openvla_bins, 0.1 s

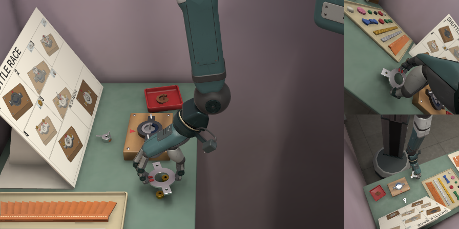R -23 139 1180, 4 80 60, -100 2 4, 57, tips 15 11 124, 24 83 125, 6 83 125. Base. Camera 861, -4 -80 -60

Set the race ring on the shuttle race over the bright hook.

128 121 123 128 128 128 112 128 128 128 128 128 128 128 128 128 128 128 128
